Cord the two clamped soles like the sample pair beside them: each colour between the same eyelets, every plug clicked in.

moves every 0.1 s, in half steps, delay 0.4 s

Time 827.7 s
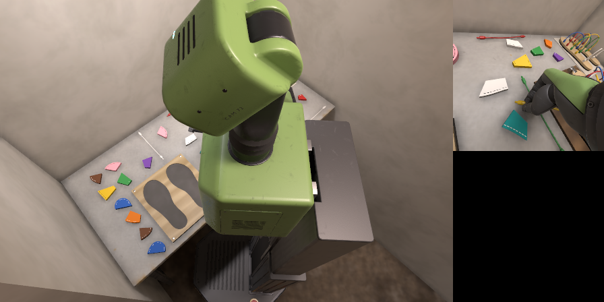C560 R487773416484597484516519597000t515538625i516555627m506544574r490540566e549676392

Rm500500497r500500497
Rt501509497m500500497r500500497
R500500500t500508498i501493498m500500497
Rr500501498
hold
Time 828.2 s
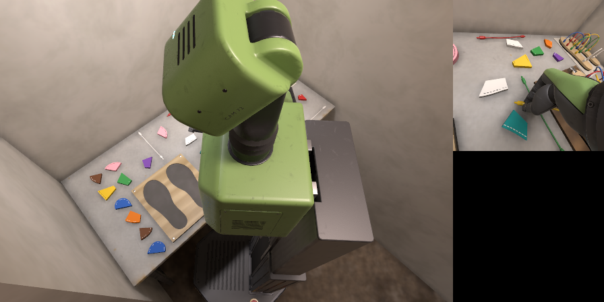C560 R487773416484597484516519597000t515538625i516553626m507544571r490540563e549676392

R500498500501500498500r500501500
R502494501503502493500
R505486503506502487500
R510472502507502479500
R514460504512502470500
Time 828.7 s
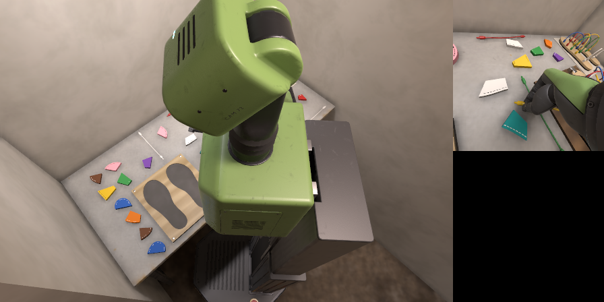C560 R487773417485598484516518597000t515538625i516553626m507544568r490541560e549676392

R515454507511502466500t500509498i501492498
R515452509511502466500t501510497i502491497m500500499r500500499
R517452515510502465500t501511497i502490497m500500498
R518454519510502465500t501511496i502488496m500500497r500501498
R515460525508502464500t501512496i502487496r500501498
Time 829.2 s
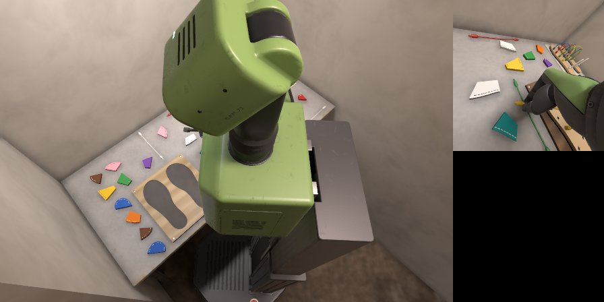C560 R491765418505600492521507598000t515538625i516553626m507544568r490541560e546676394

R516468532504502462500t501511496m500501498r500501498
R521480541502500461500t500510497i501490497m500501498r500501498
R526490548500502462500t500508498i500493498m500501500r499500500
R537502548497504463500m500500502r500499501
R549510542494506464500r500499502
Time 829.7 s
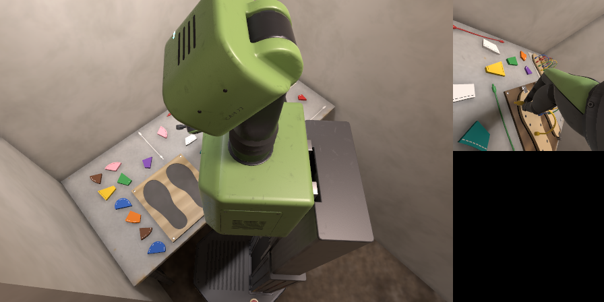C560 R496754424537593499522492597000t516538625i517552626m507544565r490542558e539677397

R563516531492508465500m500499502r500499502
R570518519491510467500
R573518505492512470500
R570516497492512474500m500500501
R551520495493514481500r500500501
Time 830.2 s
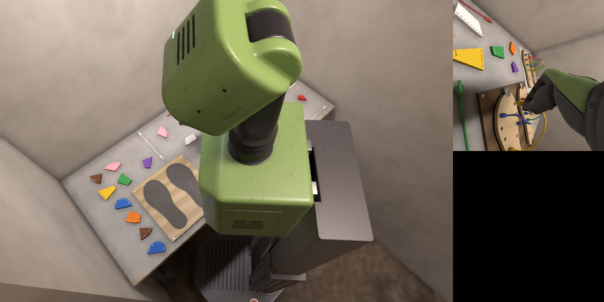C560 R509755435566575493523489597000t515539625i516553626m507544566r490542559e531680398

R529524496496514489500
R512522499498510495500
R504514500500506500500
R500510500500504500500
hold
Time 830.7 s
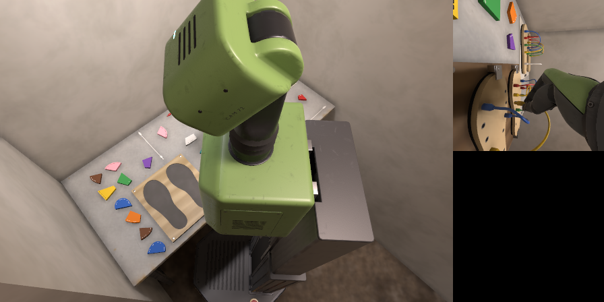C560 R524760434578559479533490594000t515539625i516553626m507544567r490541560e527683395

hold
hold
R500492500502498501500
R497486501502496501500
R499490502500496500500
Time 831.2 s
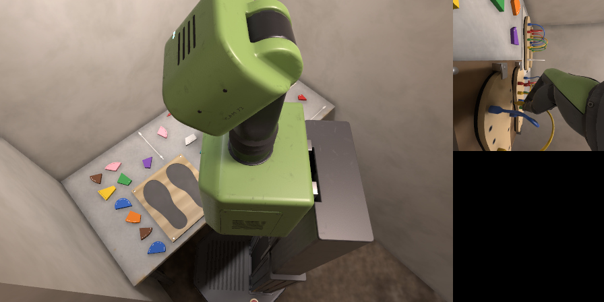C560 R525762434578559476536490593000t515539625i516553626m507544568r490542560e524684394

R500498500499498502500
R501506498
R501512498500504500500
R500510500
R498506499500502500500
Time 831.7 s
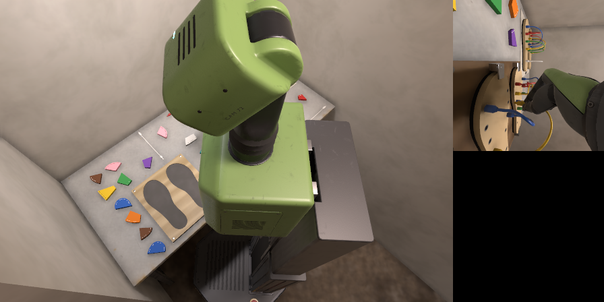C560 R524760435578559479534490594000t515539625i516553626m507544568r490542560e526683395

hold
hold
hold
R499506502505510498500
R497512501508520497500
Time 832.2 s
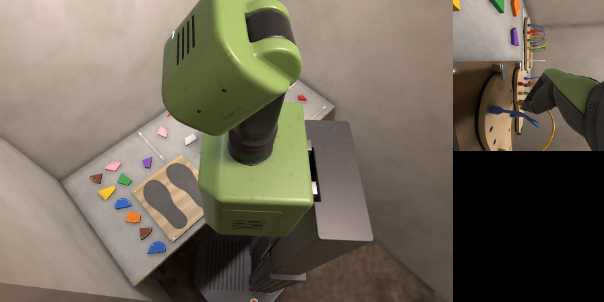C560 R524762434577559477536490593000t515539625i516553626m507544568r490542560e524684394

R496510500507516499500
R497506501503508499500
R500504500
R501504498500502500500
R503504499
Rt501509497i502491497r500500499
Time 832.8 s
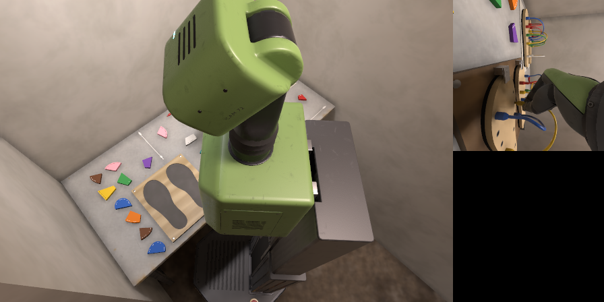C560 R524764435575559472545486588000t515539625i516553626m507544568r490542560e517685394

Rt501510497i502490497m500500499
Rt501512496i502489496m500500498r500501498
R500502500501498503500t501514495i502487495m500500497r500501498
R501502498505488509500t501514495i502486495r500501498
R502498496506478516500m500501498r500501498
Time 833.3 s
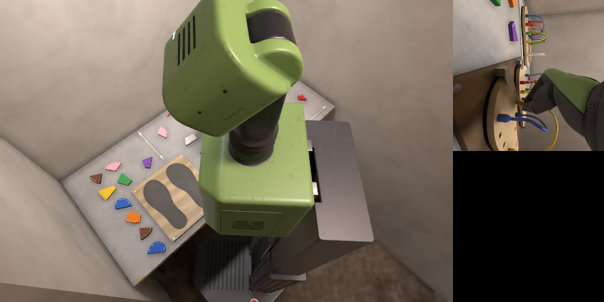C560 R524765434575559470546486588000t515538625i517553626m507544568r490542560e516686394

R504498495508474521500m500501498
R504498495508474526500t501511497i502488496
R504498495507476528500t501510497i502489497m500500501r500499501
R503498495504478529500
R503498497504480530500m500499503r500499502
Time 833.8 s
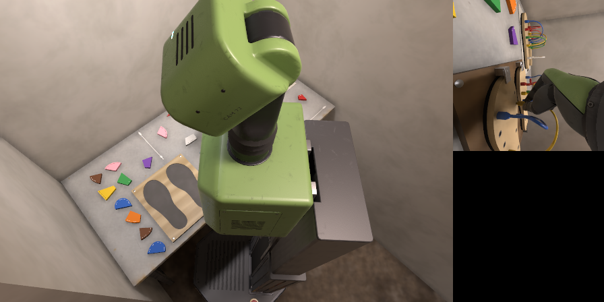C560 R524765434573566480538486592000t515540625i516553626m507545564r489543557e528684394

R503498497505482533500
R506498496504486535500
R505498498503490537500
R505500498503496537500
R505500498501502536500
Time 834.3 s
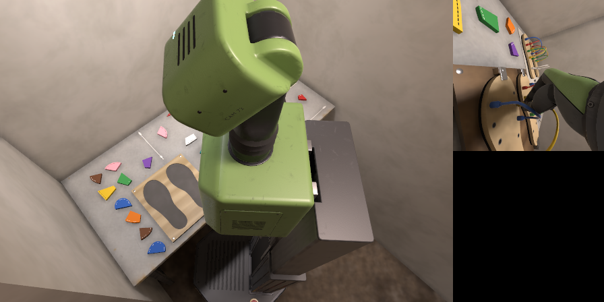C560 R525765434556583497522488597000t515539625i517553626m507544565r489542558e546674397

R505500498502508534500
R504500500501512531500
R503502499502510521500
hold
hold
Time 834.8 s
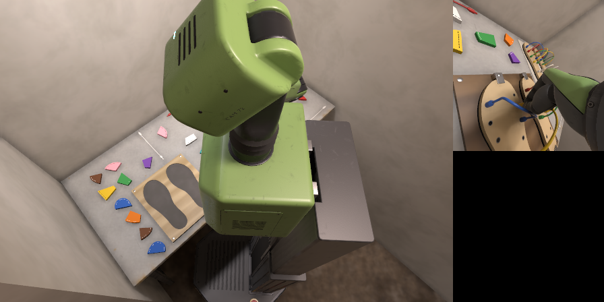C560 R525764434526596502521492598000t515539625i517553626m507544566r489542558e556663401

hold
R499506502
R499508502500502500500
hold
hold
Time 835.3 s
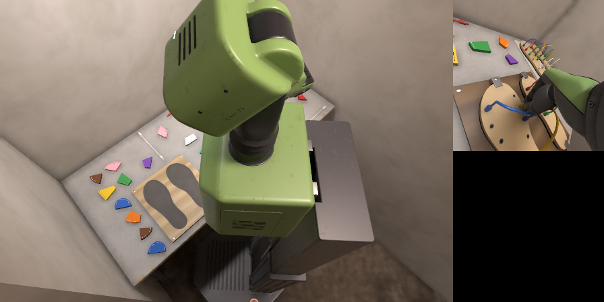C560 R525764434515599502527494596000t514539625i517553626m507544566r489542559e558660402

hold
R497508503
R497510505
hold
hold
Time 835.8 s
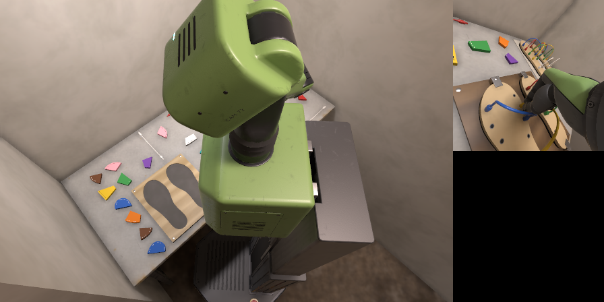C560 R525765434515599502528494596000t514539625i517553626m507544566r489542559e557661401

hold
R497506501
R497506501500502500500
R497502501
R498500504500500500500m500500501r500500501
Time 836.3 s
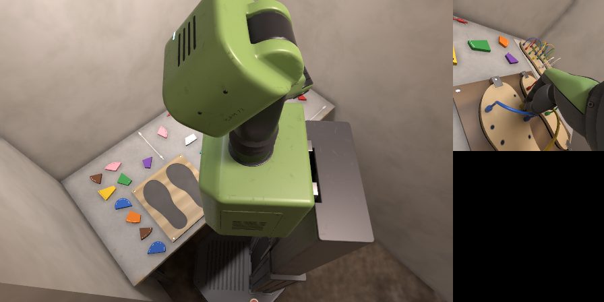C560 R525766434515599501528494596000t514539625i517552626m507544566r489542559e557662401

R498500504t501506498i500495498m500500502r500499502
Rt501498499i499503500m500500505r500499505
Rt501493499i499510500m500500506r501498507
Rt501493499i498513500m500500506
Rt501494499i499510498r500499504
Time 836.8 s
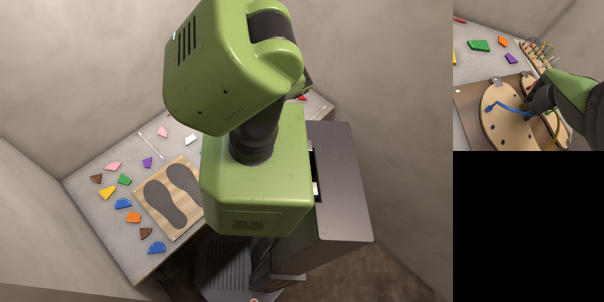C560 R526766434515599502528494596000t514539625i517552626m507544567r489542559e557662401

Rt500497500i499504499r500500502
Rt500499500
Ri500499501
hold
hold
